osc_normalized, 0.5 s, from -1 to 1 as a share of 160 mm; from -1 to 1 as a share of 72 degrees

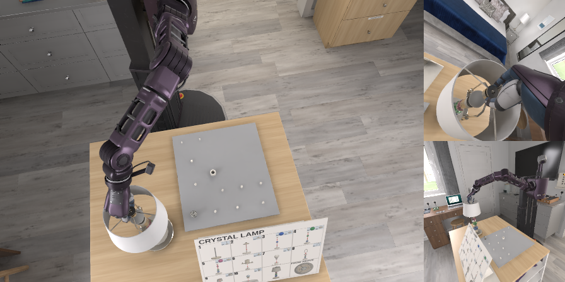R 50 -768 387, 0 0 -100, -3 -100 0, 10, tips 13 23 104, 13 55 104, 6 37 55, -8 34 50, -18 34 45. Base. Camera 324 -924 1248, -8 42 -91, 99 12 -3

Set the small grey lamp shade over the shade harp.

[0.000, 0.000, -0.016, 0.001, -0.001, 0.007, 0.37, 0.000, -0.065, 0.004, -0.003, 0.087, 0.009, 0.001, 0.001, 0.033, 0.000, -0.001, 0.017, 0.001, -0.007, 0.016, 0.000, 0.000, 0.000]
